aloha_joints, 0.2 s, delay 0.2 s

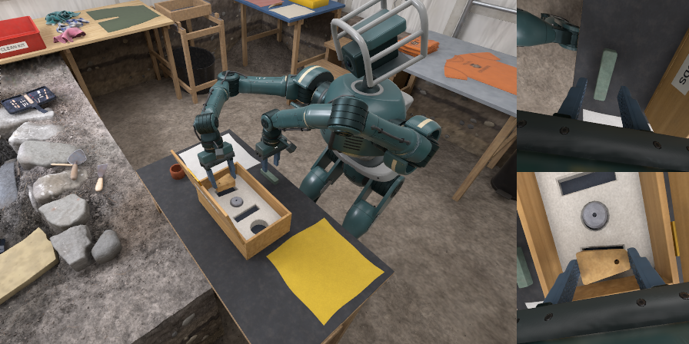R joints 92 46 -86 93 105 -80 -43, 501 -163 98, 1 34 -94, 100 -2 0, 67. L joints 125 -17 -115 93 -52 58 0, 307 -142 66, 0 0 -100, 100 -1 0, 44. Torso joints 266. Base. Camera 837 462 837, -43 -56 -71, -79 62 0
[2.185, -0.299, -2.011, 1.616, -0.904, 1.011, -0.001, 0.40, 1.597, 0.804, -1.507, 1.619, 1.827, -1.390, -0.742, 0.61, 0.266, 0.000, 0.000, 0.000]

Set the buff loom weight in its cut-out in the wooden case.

[2.183, -0.300, -2.014, 1.616, -0.906, 1.009, 0.000, 0.40, 1.589, 0.802, -1.533, 1.620, 1.823, -1.359, -0.751, 0.52, 0.267, 0.000, 0.000, 0.000]
